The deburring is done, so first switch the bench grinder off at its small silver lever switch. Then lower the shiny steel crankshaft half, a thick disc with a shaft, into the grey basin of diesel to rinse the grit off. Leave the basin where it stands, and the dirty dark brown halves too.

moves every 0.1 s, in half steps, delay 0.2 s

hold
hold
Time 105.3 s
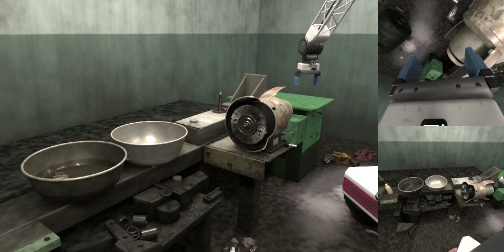C517 R658573658500600500400500490094e679418544

hold
hold
hold
R500500500
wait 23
R498506490
R494512478500500500491
R488516457503498501500
R483518437505494502467
R479524417509488505500
R476530407513484505460
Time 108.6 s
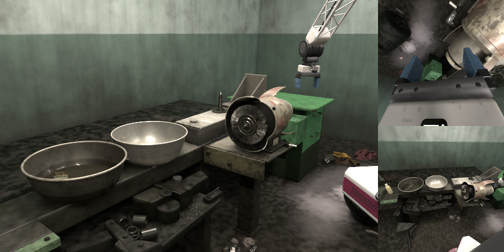C517 R656576649499600502401500488073e679417539

R474538404517480508500
R471544405518478509462
R472554412519476508500
R471560421519476507480
R476564434516480506500
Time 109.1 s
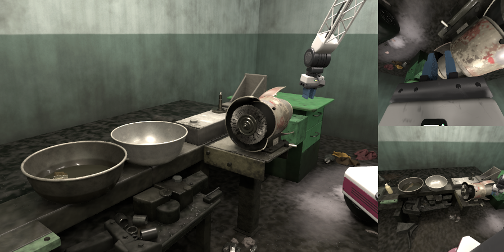C517 R649587625491598516405496470008e678414525

R475564448514482507500
R479562459512484507500
R484554475512486506500e500546487
R486546484511488504500e502548481
R488546488509488505500e505554473
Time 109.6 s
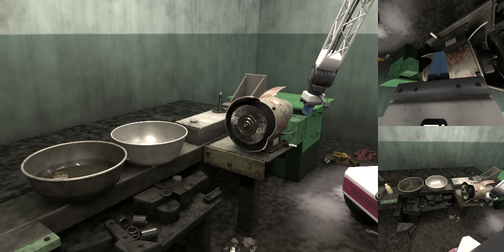C517 R643603612482595527411496455000e676422523

R488546488509490505500e510562464
R488548493509490505500e510570460
R486550498511488504500e512576459
R487554502511488504500e512580461
R486558504511488504500e512586464
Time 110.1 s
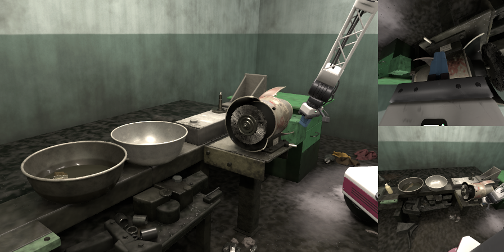C517 R640616610476592532416497446000e678438515

R484574514512486506500e510602475
R483588526512484506500e505614491
R487586533509488505500e498600514
R490570536e493572532
R497546530503498501500e493544532
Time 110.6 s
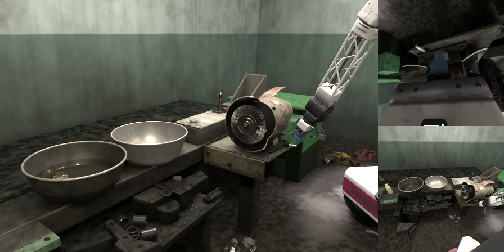C517 R636637615469587537423500436000e679464512

R503526521e496524524
R504510514e499508512
Re500502504
hold
hold
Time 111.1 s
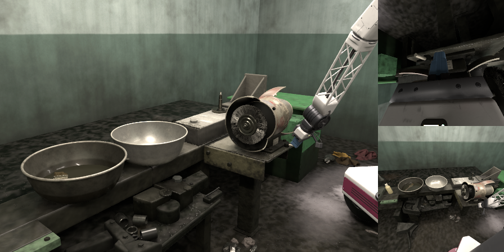C517 R636644620468587538424500435000e678470518

hold
hold
hold
hold
hold
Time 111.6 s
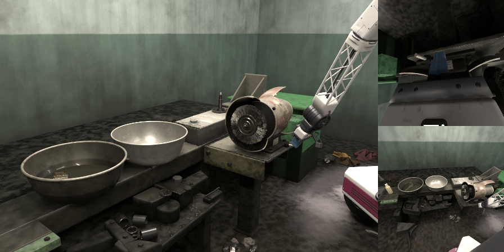C517 R636644620468587538424500435000e678470518

hold
hold
hold
hold
hold
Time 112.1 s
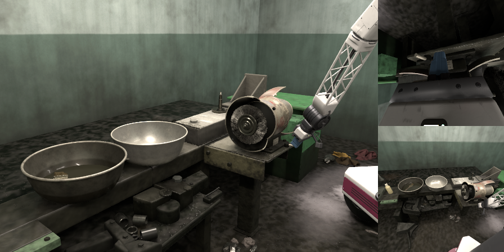C517 R636644620468587538424500435000e678470518

hold
hold
hold
hold
hold
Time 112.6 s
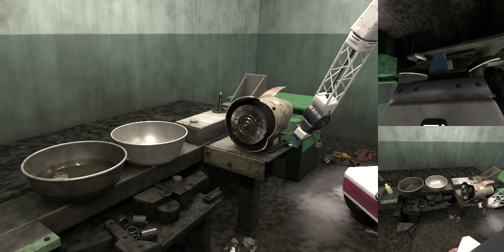C517 R636644620468587538424500435000e678470518

hold
hold
hold
hold
hold
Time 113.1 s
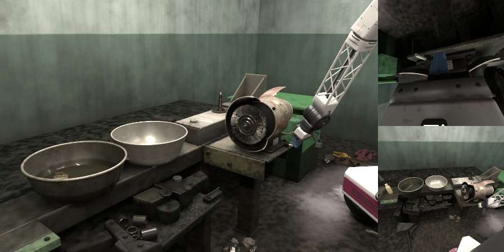C517 R636644620468587538424500435000e678470518

hold
hold
hold
hold
hold
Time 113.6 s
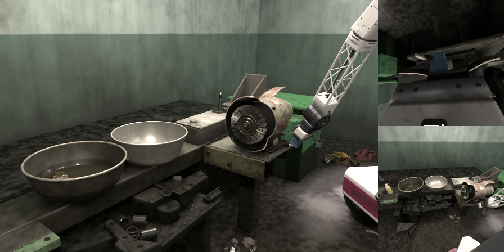C517 R636644620468587538424500435000e678470518

hold
hold
hold
hold
hold
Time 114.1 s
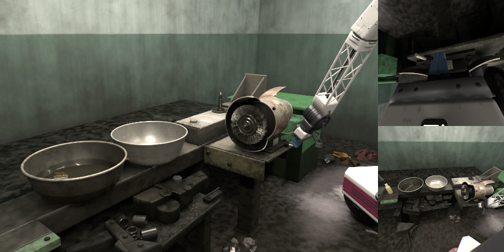C517 R636644620468587538424500435000e678470518

hold
hold
hold
hold
hold
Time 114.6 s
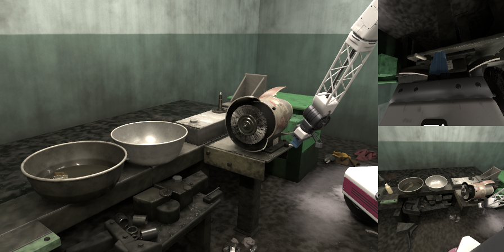C517 R636644620468587538424500435000e678470518

hold
hold
hold
hold
hold
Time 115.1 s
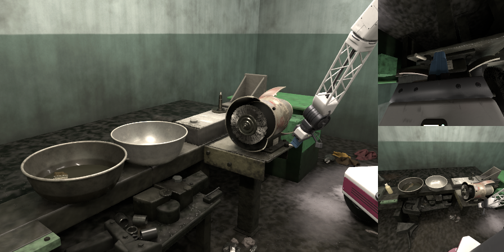C517 R636644620468587538424500435000e678470518

hold
hold
hold
hold
hold
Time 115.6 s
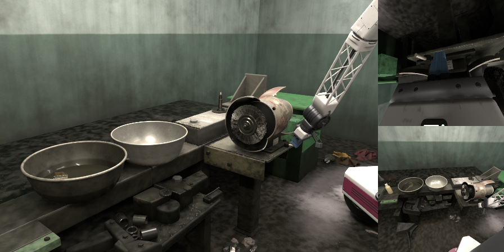C517 R636644620468587538424500435000e678470518

hold
hold
hold
hold
R502508504e499504507
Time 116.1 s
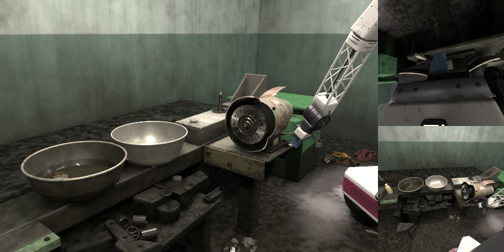C517 R636644620468587538424500435000e678470518

R503518512500498500500e498510519
R505532520500494500500e495520540
R507542528500490500500e492524559
R512544534500488500500e494524571
R517536541501490502500e498520570
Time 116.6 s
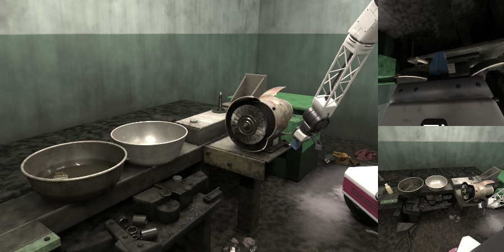C517 R637650623466587536427500432000e677473526

R522524538501494502500e501510559
R524510533500496500500e503500549
R523502529e504492542
R518500525e505494533
R514502524e503498525
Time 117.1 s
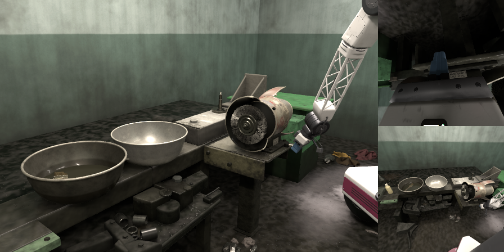C517 R643655633464587534431500428000e677475541

R511500528e502502523
R507500530e500502524
R503500530e498502523
R498500528e496502520
R495500522e496502515
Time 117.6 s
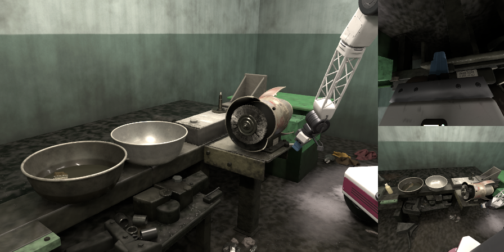C517 R645655640464587534431499428000e677475548

R497498512e496502506
Re498500501
R500500500
hold
hold
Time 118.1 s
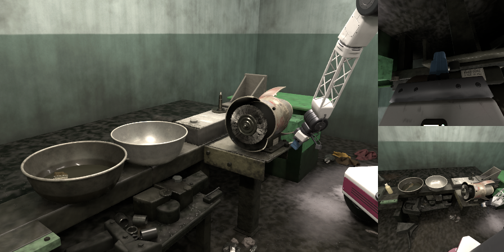C517 R645655643464587534431500428000e677476550

hold
hold
R506492495
R514482487
R524460480
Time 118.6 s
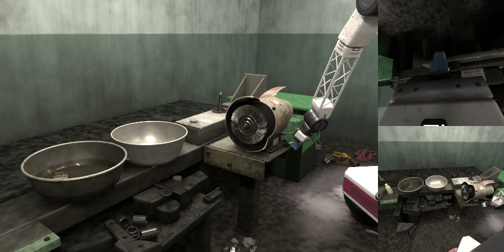C517 R645655642464587534431500428000e677475550

R530440475
R529416473e519420460
R525400473e515406457
R514390478e511402457
R501388484e505402460
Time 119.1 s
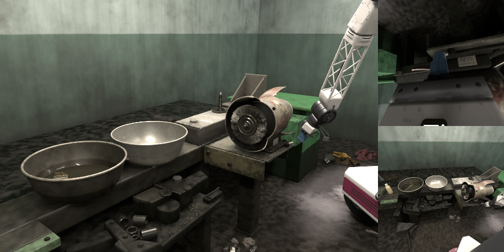C517 R652637636464587535430500428000e682459540

R489386490500500500500e500404462
R479388497
R468392506
R458394513
R450400521496500497500
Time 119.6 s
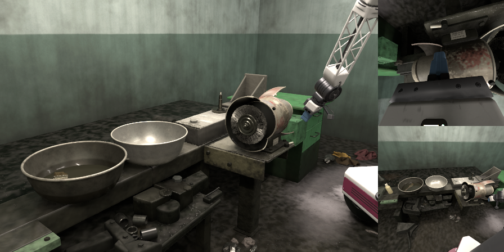C517 R650610633464586535430500428000e682439531

R443408529494500496510
R438418538493500494509e473442517
R433428545492498493518e472464511
R430436553491498491500e472484511
R428442558489500490522e468492522
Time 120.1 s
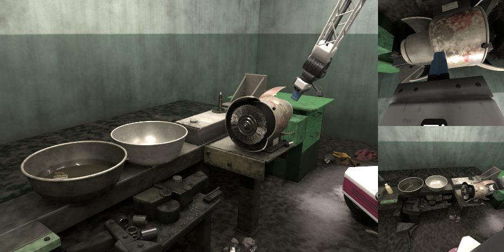C517 R633584642468589531431500428009e676419530

R424450565489502490500
R424458569490500489519
R423468572490500489500
R423476576489500490514
R425484580489500490500
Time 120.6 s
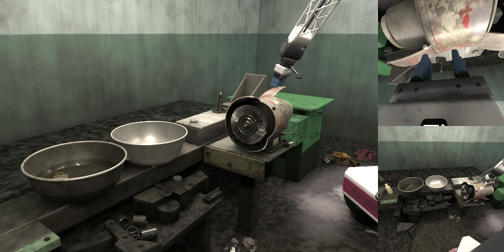C517 R615572657476594523431500428045e668418537

R426488582490500489510
R429494584490500489500
R429498584490500489506
R430506586489500490500
R433510587489500490500
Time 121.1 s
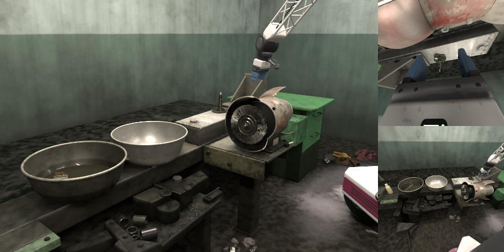C517 R594569681487598512430500428074e653430558

R434514589490500489500
R435516588491500491500
R438522589492500493500
R441526590492500493500
R441530590495500494500
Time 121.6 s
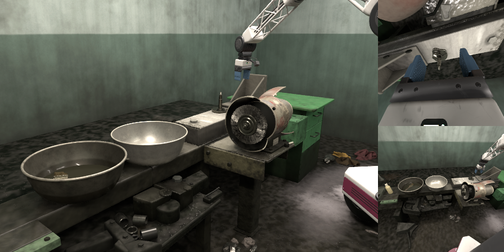C517 R576572704496600503430500428074e639449579

R444532588498500496500
R446534587
R448538587500500500500e466618558
R451540579e468622555
R457540569
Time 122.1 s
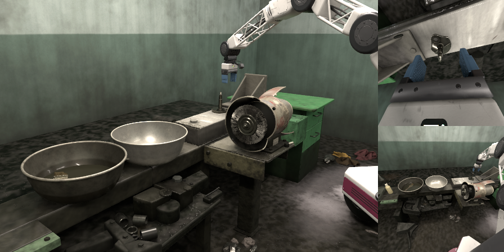C517 R561581728500600499430500428074e628477597

R470536549
R483526530
R490512516
hold
hold
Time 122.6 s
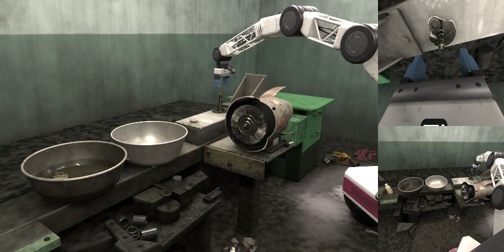C517 R554589739500600500430500428074e623495606

hold
hold
hold
hold
hold
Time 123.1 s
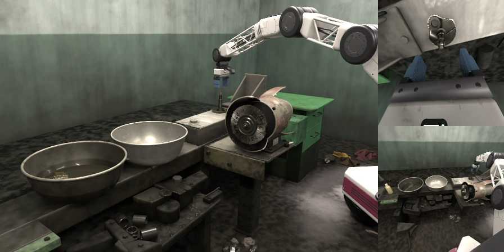C517 R554589739500600500430500428074e623495606

hold
hold
hold
hold
hold
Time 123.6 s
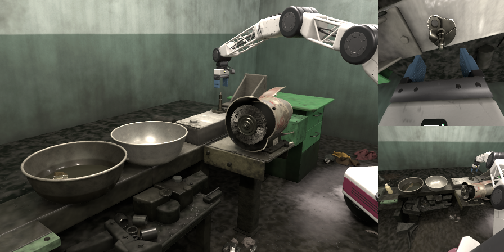C517 R554589739500600500430500428074e623495606

hold
hold
hold
hold
hold
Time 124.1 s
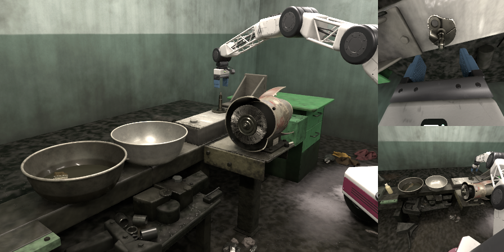C517 R554589739500600500430500428074e623495606

hold
hold
hold
hold
hold
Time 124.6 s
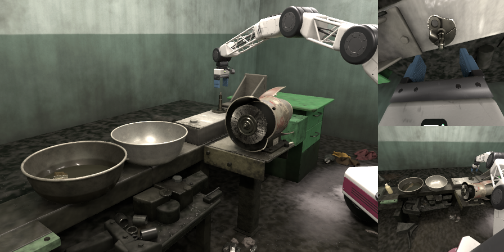C517 R554589739500600500430500428074e623495606

hold
hold
hold
hold
hold
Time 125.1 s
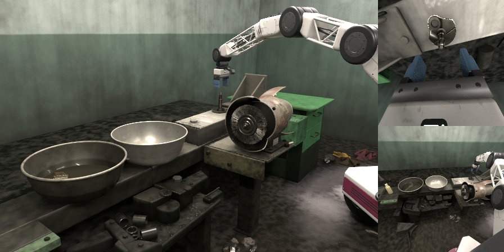C517 R554589739500600500430500428074e623495606

hold
hold
hold
hold
hold
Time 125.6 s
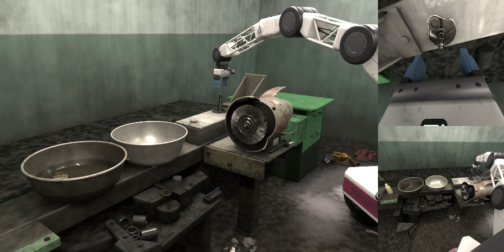C517 R554589739500600500430500428074e623495606

hold
hold
hold
hold
hold
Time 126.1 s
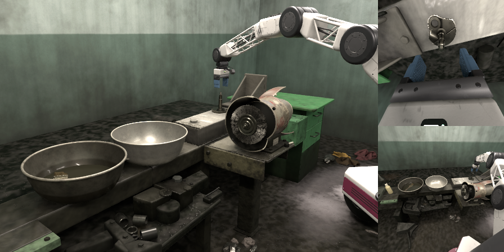C517 R554589739500600500430500428074e623495606

hold
hold
R500508500
R500518500500500500493
R500534500
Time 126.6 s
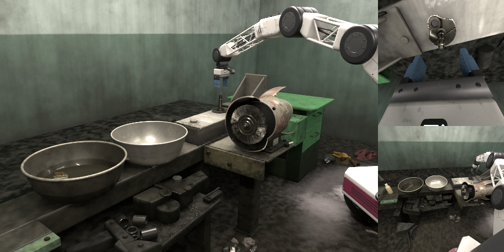C517 R554589739500600500430500428074e623495606

R501548502500500500480
R500562500
R500564500500500500473
R500560500
R500554500
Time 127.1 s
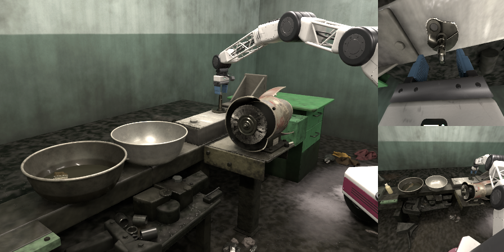C517 R554602739500600500430500428048e622501608

R500542500
R500526500
R500510500
hold
R500500500500500500460
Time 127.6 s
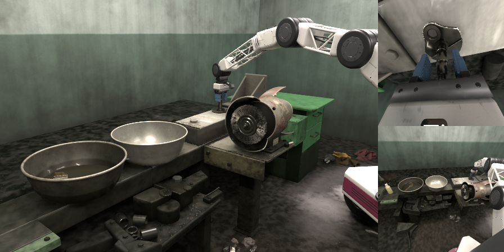C517 R554612739500600500430500428047e621506610

R500500500500500500460
R500500500500500500460
hold
R500500500500500500463
hold
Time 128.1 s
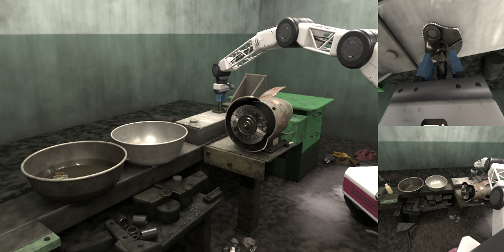C517 R554612739500600500430500428024e621506609

hold
hold
hold
hold
hold
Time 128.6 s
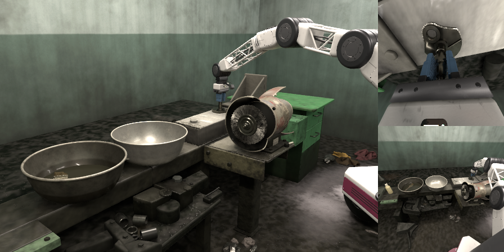C517 R554612739500600500430500428024e621506609

hold
hold
hold
R501488502
R500474500
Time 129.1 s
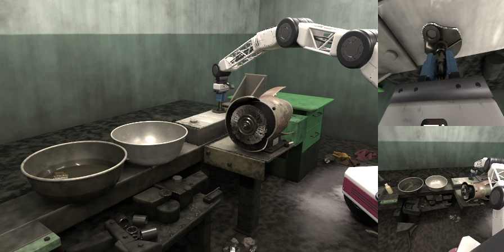C517 R554612739500600500430500428024e621506609

R494446492
R483422482
R467410458
R454424435
R442442419
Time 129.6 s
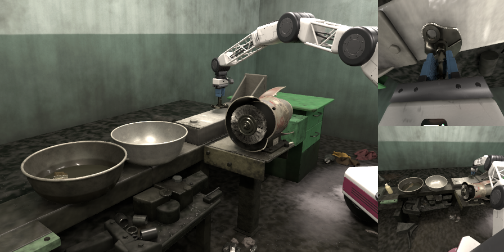C517 R551600735500600500430500428024e620497605

R437464413
R435474409
R434480407
R434488407
R432490408
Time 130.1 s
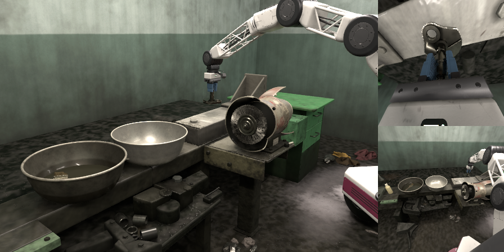C517 R535591712500600500430500428024e614482591

R434492407
R436492406
R434492407
R434492407
R434494407
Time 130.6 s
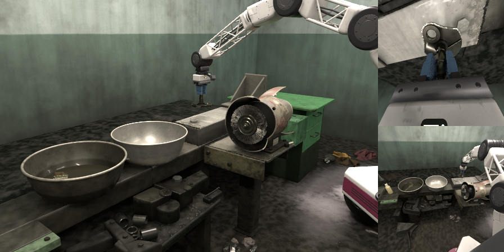C517 R519591689500600500430500428024e608475580

R434490407
R434490407
R435492409
R434492407
R434494407
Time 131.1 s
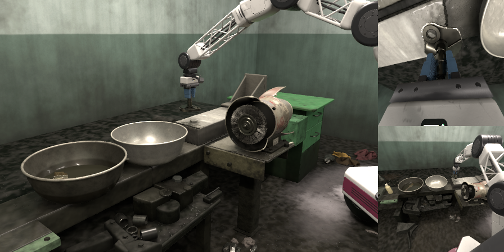C517 R502591664500600500430500428024e600469567

R434494407
R435492409
R435492409
R435492409
R434492407
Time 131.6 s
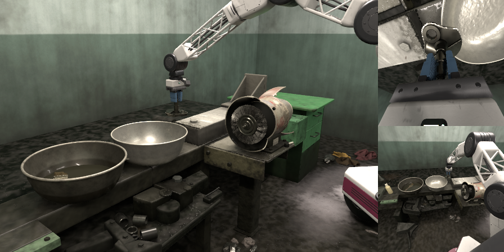C517 R482591637500600500430500428024e590466552

R434494407
R434494407
R435494409
R435492409
R434492407
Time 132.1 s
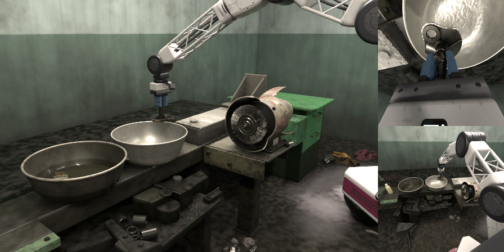C517 R465591612500600500430500428024e582466540

R434492407
R434492407
R435492409
R434492407
R437494408
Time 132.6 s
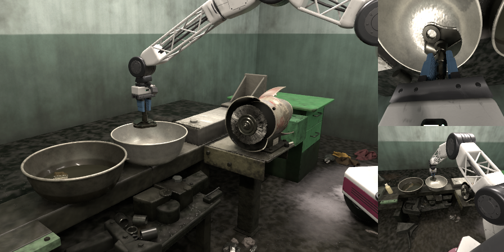C517 R448591587500600500430500428024e573468528

R436494406
R435492409
R434492407
R435496409
R434496407
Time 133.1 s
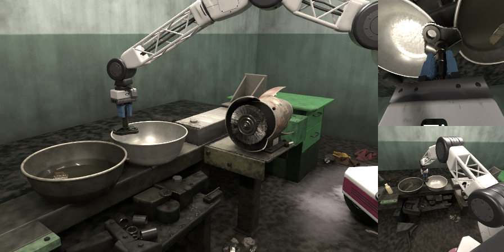C517 R431591562500600500430500428024e563473516

R435502409
R435508409
R437518413
R440532415
R447554425
